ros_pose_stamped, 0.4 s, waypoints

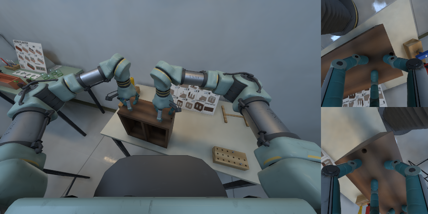R 445 -10 277, 1 0 -100, -23 97 -1, 54, tips 0 -39 146, 28 16 145, -29 17 146. L 509 171 275, 2 2 -100, 29 96 3, 36, tips 0 29 144, 21 -12 143, -21 -12 143. Base. Head 0 49. Camera 103 1 727, 66 0 -75, 0 -100 0
right_pose: {position: {x: 0.4445, y: -0.0097, z: 0.2771}, orientation: {x: -0.115, y: 0.993, z: -0.003, w: 0.004}}
right_gripper: {position: 0.0538}
right_thumb: {thumb_x: 0.0000, thumb_y: -0.0394, thumb_z: 0.1462}
right_index: {index_x: 0.0278, index_y: 0.0160, index_z: 0.1452}
right_middle: {middle_x: -0.0287, middle_y: 0.0165, middle_z: 0.1456}
left_pose: {position: {x: 0.5089, y: 0.1712, z: 0.2749}, orientation: {x: 0.145, y: 0.989, z: 0.013, w: 0.008}}
left_gripper: {position: 0.0356}
left_thumb: {thumb_x: 0.0000, thumb_y: 0.0295, thumb_z: 0.1441}
left_index: {index_x: 0.0208, index_y: -0.0118, index_z: 0.1428}
left_middle: {middle_x: -0.0209, middle_y: -0.0119, middle_z: 0.1431}
base: {forward: 0.0000, left: 0.0000, turn_left: 0.000}
head: {pan: 0.001, tilt: 0.851}

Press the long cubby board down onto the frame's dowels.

right_pose: {position: {x: 0.4437, y: -0.0108, z: 0.2763}, orientation: {x: -0.114, y: 0.993, z: -0.002, w: 0.002}}
right_gripper: {position: 0.0800}
right_thumb: {thumb_x: 0.0000, thumb_y: -0.0517, thumb_z: 0.1472}
right_index: {index_x: 0.0408, index_y: 0.0233, index_z: 0.1464}
right_middle: {middle_x: -0.0397, middle_y: 0.0224, middle_z: 0.1470}
left_pose: {position: {x: 0.5072, y: 0.1693, z: 0.2772}, orientation: {x: 0.146, y: 0.989, z: 0.010, w: 0.006}}
left_gripper: {position: 0.0578}
left_thumb: {thumb_x: 0.0000, thumb_y: 0.0374, thumb_z: 0.1465}
left_index: {index_x: 0.0316, index_y: -0.0178, index_z: 0.1461}
left_middle: {middle_x: -0.0318, middle_y: -0.0180, middle_z: 0.1465}
